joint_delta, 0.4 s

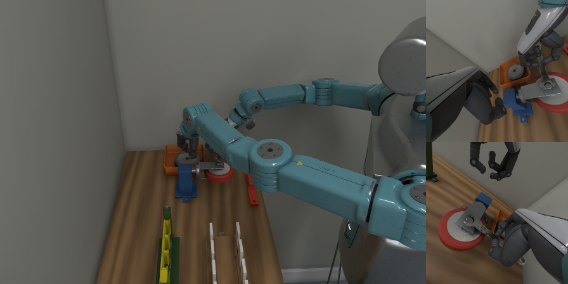R joints 69 46 -68 93 58 -60 36, 576 -217 981, -4 10 -99, 98 21 -2, 2, tips 17 34 106, 18 58 109, 6 45 63. L joints 91 -11 -82 30 81 -54 -1, 640 -87 1047, 0 0 -100, -75 66 0, 4, tips 17 -33 106, 18 -61 108, 6 -43 74. Torso joints 359. Base. Camera 245 847 1745, 27 -80 -54, -95 -32 0

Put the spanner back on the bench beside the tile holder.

R497505501514487493525498t501504498i501493496m500500500 L500503499507498500505499t500500500i500500500m500500499 B500500500
